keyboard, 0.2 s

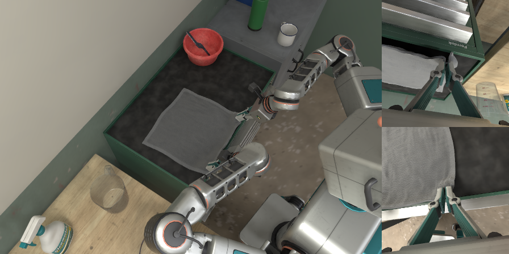R 205 1066 631, -42 87 25, 51 0 86, 4. L 81 1066 416, -43 87 25, -50 0 -86, 3. Camera 1126, 0 88 48, 100 0 0

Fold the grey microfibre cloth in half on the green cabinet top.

R> a22 r20 w14 k1 l2 x1 L> a23 r18 w13 k2 l2
